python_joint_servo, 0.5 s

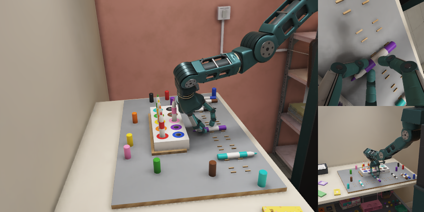R joints 3 44 41 -32 -98 -115, 509 -65 38, -45 14 -88, -16 96 24, 20, tips 0 -14 153, 21 12 153, -14 8 154. Torso joints 701. Camera 947 638 498, -32 -85 -41, -93 38 -6
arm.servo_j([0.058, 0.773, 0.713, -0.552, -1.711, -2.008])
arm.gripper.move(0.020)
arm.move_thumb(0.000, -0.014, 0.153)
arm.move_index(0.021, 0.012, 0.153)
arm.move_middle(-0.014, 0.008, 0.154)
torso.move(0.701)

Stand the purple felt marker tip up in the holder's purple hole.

arm.servo_j([0.038, 0.660, 1.090, -0.610, -1.828, -2.054])
arm.gripper.move(0.006)
arm.move_thumb(0.000, -0.004, 0.148)
arm.move_middle(-0.001, 0.000, 0.146)
